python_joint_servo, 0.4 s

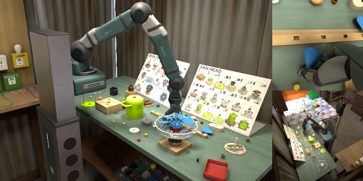R joints 49 52 105 25 -5, 345 -312 28, -44 44 -78, 55 -55 -63, 0, tips 44 35 122, 21 41 116, 5 40 64. Torso joints 713. Base. Camera -470 -1103 615, 58 74 -33, 79 -62 0
arm.servo_j([0.860, 0.914, 1.825, 0.435, -0.079])
arm.gripper.move(0.000)
arm.move_thumb(0.044, 0.035, 0.122)
arm.move_index(0.021, 0.041, 0.116)
arm.move_middle(0.005, 0.040, 0.064)
torso.move(0.713)
base.move(0.000, 0.000, 0.000)

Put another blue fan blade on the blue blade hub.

arm.servo_j([0.790, 0.884, 1.789, 0.492, -0.144])
arm.move_thumb(0.042, 0.036, 0.123)
arm.move_index(0.020, 0.041, 0.116)
arm.move_middle(0.006, 0.040, 0.064)
